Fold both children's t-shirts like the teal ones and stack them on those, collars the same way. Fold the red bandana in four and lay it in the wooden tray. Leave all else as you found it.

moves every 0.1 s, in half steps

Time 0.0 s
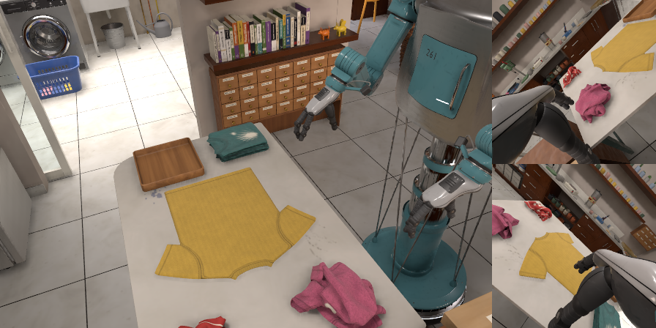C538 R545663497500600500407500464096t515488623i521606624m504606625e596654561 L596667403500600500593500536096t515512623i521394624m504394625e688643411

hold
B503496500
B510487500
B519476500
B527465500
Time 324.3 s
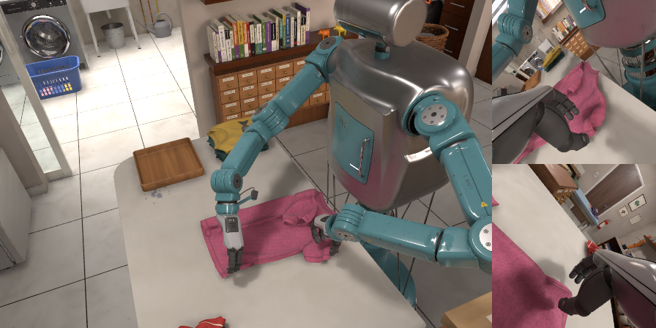C538 R477716419482598493520496402042t515518624i521575626m504575625e509658509 L544713427500600500542500409039t515480624i521426625m504426625e608644365

R501526494500498500500e509496485 L503536501
R502526496500498500500e509494485 L501536502
R499524498e509494485 L501532502498502501500
R500516500500498500500 L500522500
L502512499500500500500
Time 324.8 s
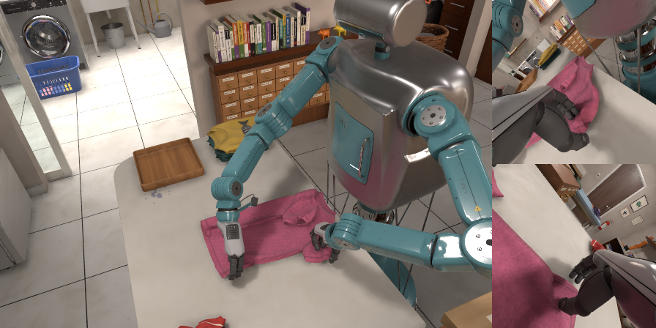C538 R477721419482598492521496402042t515518624i521575626m504575625e512657505 L544720427500600500541500409039t515480624i521426625m504426625e606648366

R500502500
hold
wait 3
R500502500 L500502500
L500504500
R500504500 L500506500
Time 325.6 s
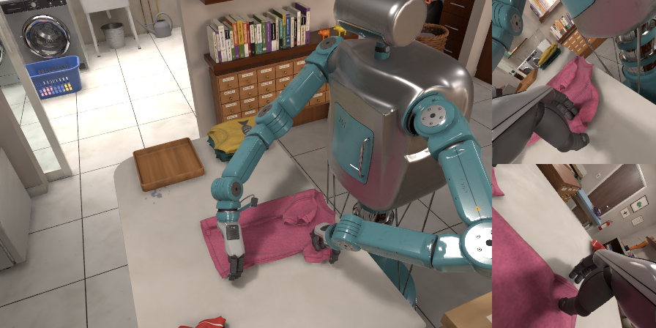C538 R477721419482598492522496402042t515518624i521575626m504575625e512657505 L544721427500600500542500409039t515480624i521426625m504426625e606648366

L498506501
R500502500
R499504498 L500504500
hold
hold
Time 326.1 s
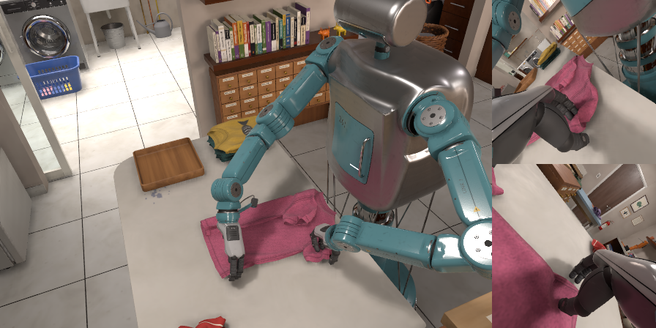C538 R477722418482598493522497402043t515518624i521575626m504575625e513656504 L544722427500600500542500409039t515480624i521426625m504426625e606649366

Rt500501500
Lm500499500
hold
Rt500502500i500498500m500499500 L500502500t500497500m501500500
R498504504t500509499i500494499m500497499 L498504501t500493499i500503500m500502500
Rt500505500i500495500m500495500 L498504504t500497500m500504500
R499504506t501505499i500496499m500498499 Lt501493499i500505500m500502500
Rt501512497i500491498m500495499 L498504501t500501501i500500501
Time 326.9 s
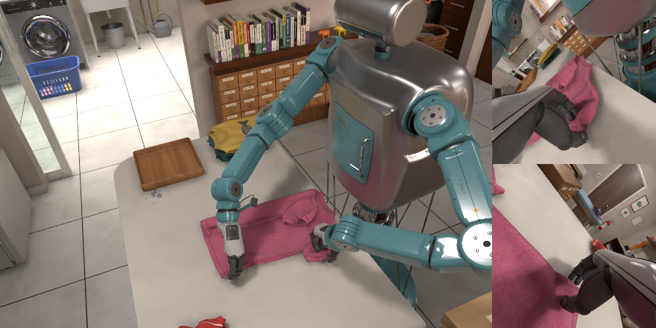C538 R477722419482598493521497402031t515524624i521569625m504571625e513657505 L544722428500600500542500409029t515474624i521430625m504429625e606649366

R499504503t502523494i499484496m500492498 L498504501t500498500i500501500m500501500
R499504503t503526492i499483495m500491498 L498504501t501487497i499509498m500505499
R498504504t502519493i499487496m500492498 L499504503t502475492i499516496m500509498
R498502504t501512496i500491498m500493499 Lt502474491i499517495m500510498
R498502504t501510497i500492498 L499502503t502482493i500513496m500508498
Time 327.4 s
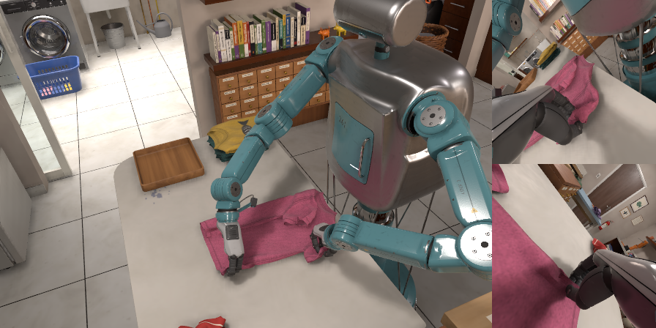C538 R477723420482598492522496402000t516543620i521557623m504559622e512658506 L543723428500600500542500409003t516458620i520441623m504439623e605650366

R498504504t502512496i500489497m500496500 L498502501i500512496m500506499
R498506504t501510497m500496500 L498504504t501486494m500505499
R499506506t502515494i499486495m500495499 Lt501485493i499514495m500505499
Rt502517493i499484494m501494498 L498504504t501484493i499515495m500505499
R498508508t502517492m501494498 L498504504t502483493
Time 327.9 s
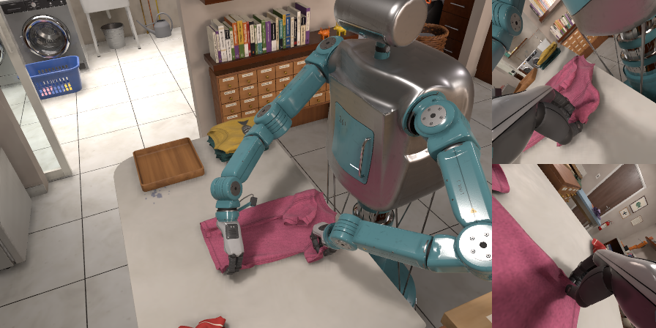C538 R477722420482598492522496402000t516543621i521557624m504557623e511658507 L543722429500600500542500409000t516458620i520441624m504443623e605650367

Rt502518492i499483493m500494498 L498504504i500516495m500505499
R498508508i499482493m500493498 L498506504t502481492i500516494
R498508508 L498506504i499517494
Rt502519491 L498504504t501480491m501505498
R499508506t502520491i498481493m500493497 Lt502479491i499517493
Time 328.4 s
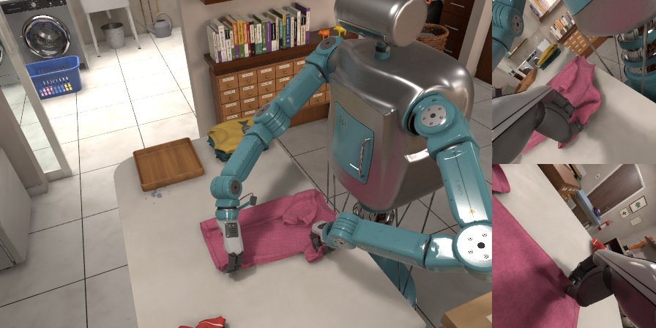C538 R476722421482598492521496402000t517543621i521557625m504556624e510659508 L543722430500600500542500409000t516458622i520442625m504446623e604651367

Li500518493
Rt502521490i500481492m500493497 Lt502478490m500505498
Rt504522490m501493497
Rt503523489i500481491m501493497 Lm500506498
Ri493485493m501493497 Li499519492
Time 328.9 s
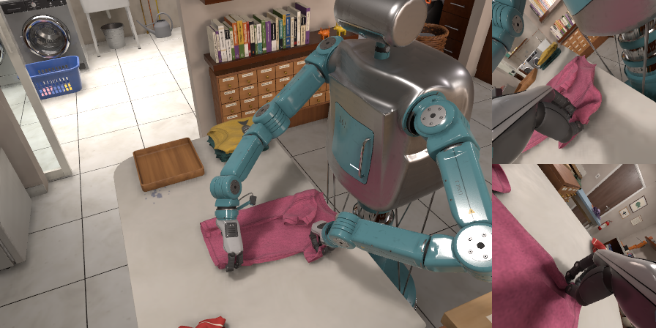C538 R476722421482598492521496402000t516544622i528551624m504553624e510659509 L542722430500600500542500409000t517458622i521442625m504446623e604651367

Ri492487494 Lt502477490
Ri492487494
Ri494486493 Lm500506497
Ri494485493 Lt502476489
hold
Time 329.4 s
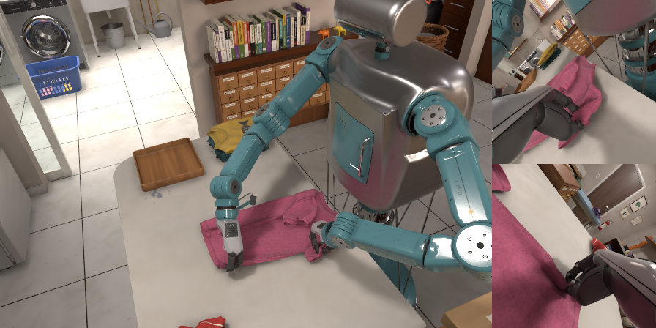C538 R476722421482598492521496402000t516544622i527551624m504554624e510659509 L542722430500600500542500409000t517457623i526443625m504447623e604651367

Rt503522490i493486494
Li494518492
hold
Rt503523489m500491496 Li495519492
hold
hold
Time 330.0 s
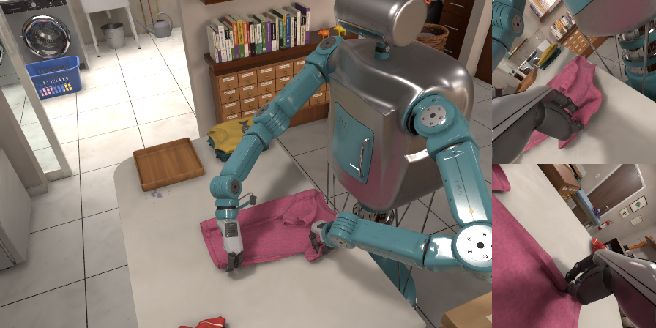C538 R476722421482598492521496402000t515544622i528550624m504554625e510659509 L542722430500600500542500409000t517457623i526443625m504448623e604651367

Ri492486493 Lm501506498
Lt502476488
Lm501506497
R498504501501500502500i497483491 L502496499i494519492m501506497
R497500502 L500484500
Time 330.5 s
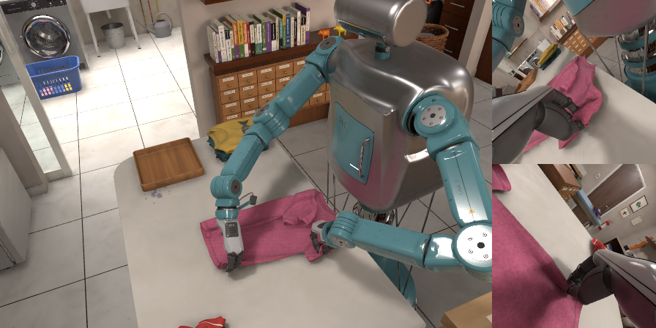C538 R476722422482598492521496402000t512545622i522552625m503555625e510659509 L542721430500600500542500409000t517458623i527444625m504448624e604651367

R498492504 L498468504
R499482506503500501500i497483492e484486513 L498454511t501475488m500507497
R497478507t505517493i497487494m501492496e481482515 L495448518
R497476507t504510497i498491497m501494498e481484515 L493450522
R497480509500500500500t504507498i499492497m501495498e482488519 L490456525499500498500
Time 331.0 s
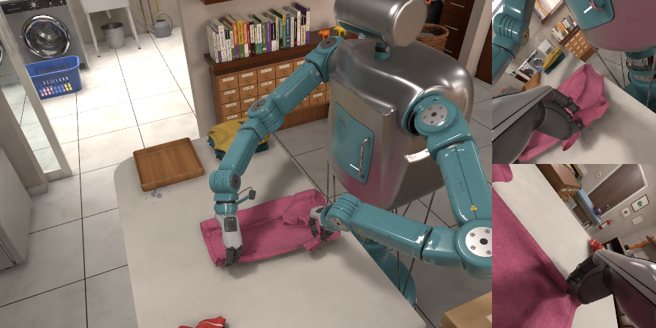C538 R476717423481598494521498402000t512545622i522552625m503555626e506656512 L541710434500600500542500409000t517458623i527445625m504448624e603648366

R497480509e483488521 L488460529t502474487
R494484513496500498500t504509497 L487466535496500498500
R494482516491498497500 L487470542493500497500
R491486520490498495500 L483474547489500498500i493519491
R493488522488498496500 L484480549488500496500
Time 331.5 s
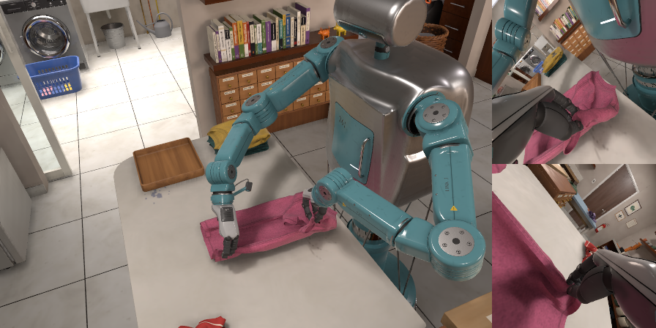C538 R474713427484598488522491403000t512544623i522552625m503555626e502656520 L537701444502600493542493409000t515457623i520442626m504448624e591650368

R494490516491498497500 L486486540490500495500
R496494512493498497500 L490492528492500498500i503523491
R497496507496498498500 L495496515
hold
R500500500 Li503522490
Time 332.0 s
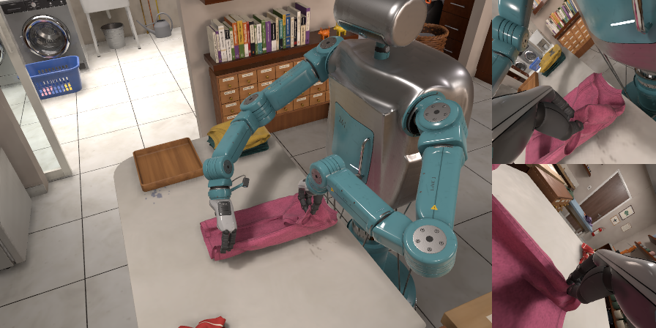C538 R473712429485597483523487404000t512544623i522552625m503555626e500657524 L536700449504599489542488410000t517458623i517443626m504449624e581652372

hold
L500502500499500498500i501523490m501506497
Li495522490
hold
L500500500
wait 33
